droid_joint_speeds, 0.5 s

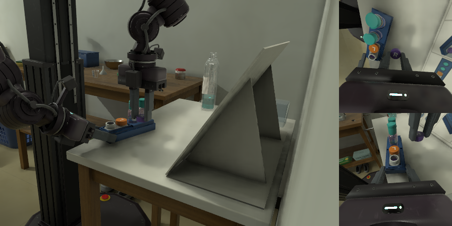R joints 17 45 -101 66 17 37 -151, 239 -136 18, 20 86 -47, 97 -23 0, 57. L joints 37 -1 -83 62 -64 -49 50, 320 -86 75, 0 0 -100, 100 3 0, 28. Torso joints 930. Base. Camera 691 -599 289, -47 83 -31, 86 51 5

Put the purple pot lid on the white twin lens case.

[0.00, 0.00, 0.00, 0.01, 0.00, -0.01, 0.00, 0.57, -0.20, -0.22, 0.13, -0.16, 0.14, -0.25, 0.83, 1.00, -0.001, 0.000, 0.000, 0.000]
